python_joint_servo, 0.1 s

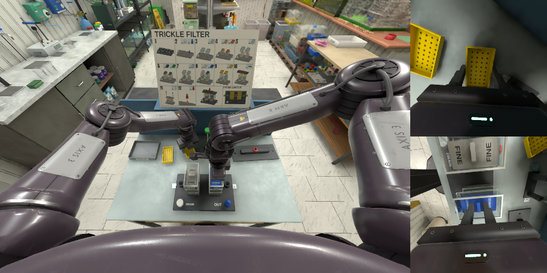R joints 102 19 -117 116 -64 0 95, 361 -46 163, 0 1 -100, 100 -1 0, 22. L joints 82 8 -124 58 -55 5 -7, 574 99 30, 9 5 -100, 45 -89 0, 57. Torso joints 872. Base. Head 0 52. Camera 133 0 725, 61 0 -79, 0 -100 0
right.servo_j([1.778, 0.328, -2.046, 2.029, -1.116, -0.004, 1.664])
right.gripper.move(0.022)
left.servo_j([1.430, 0.134, -2.165, 1.008, -0.955, 0.084, -0.129])
left.gripper.move(0.057)
torso.move(0.872)
base.move(0.000, 0.000, 0.000)
head.move(0.000, 0.909)

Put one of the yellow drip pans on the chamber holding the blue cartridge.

right.servo_j([1.846, 0.350, -2.031, 2.061, -1.129, 0.056, 1.675])
left.servo_j([1.510, 0.224, -2.132, 1.191, -0.998, 0.036, -0.078])
left.gripper.move(0.055)
torso.move(0.870)
head.move(-0.002, 0.909)
